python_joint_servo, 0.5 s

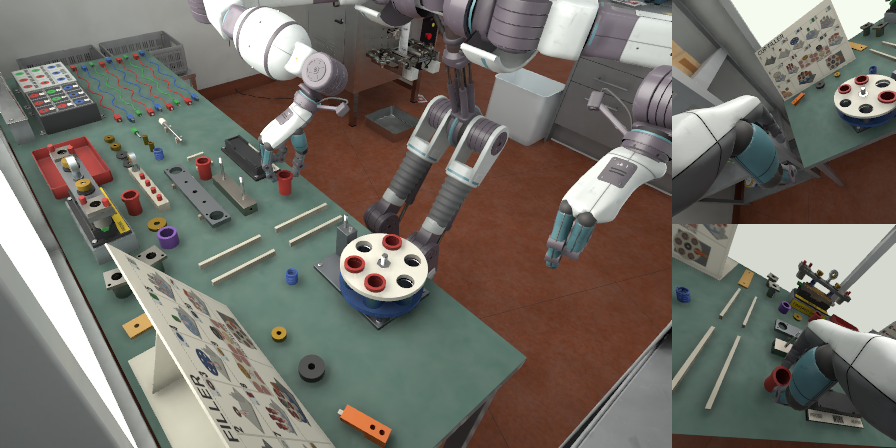R joints 110 33 -104 133 43 -97 116, 547 -16 73, 0 0 -100, 97 -23 0, 18, tips 21 30 153, 23 83 154, 9 53 89. L joints 116 120 -86 129 82 -59 17, 416 597 226, 0 0 -100, -100 -9 0, 28, tips 21 -24 153, 22 -92 155, 9 -54 92. Torso joints 468. Base. Camera 1019 753 710, -48 -57 -67, -78 62 3
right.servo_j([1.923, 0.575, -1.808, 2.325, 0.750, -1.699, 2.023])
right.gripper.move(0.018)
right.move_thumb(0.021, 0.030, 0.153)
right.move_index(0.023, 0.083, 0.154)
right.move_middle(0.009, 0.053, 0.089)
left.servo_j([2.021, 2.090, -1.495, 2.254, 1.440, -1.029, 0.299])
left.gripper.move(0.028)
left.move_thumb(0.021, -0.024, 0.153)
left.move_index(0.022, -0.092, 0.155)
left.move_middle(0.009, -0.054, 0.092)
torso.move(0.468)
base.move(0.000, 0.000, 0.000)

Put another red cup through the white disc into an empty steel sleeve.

right.servo_j([2.008, 0.375, -1.693, 2.228, 0.921, -1.751, 1.993])
right.gripper.move(0.004)
right.move_thumb(0.023, 0.046, 0.150)
right.move_index(0.025, 0.068, 0.151)
right.move_middle(0.009, 0.053, 0.081)
left.servo_j([2.023, 2.091, -1.491, 2.256, 1.442, -1.031, 0.299])
left.move_thumb(0.022, -0.024, 0.153)
left.move_index(0.022, -0.091, 0.155)
left.move_middle(0.009, -0.055, 0.092)
torso.move(0.467)
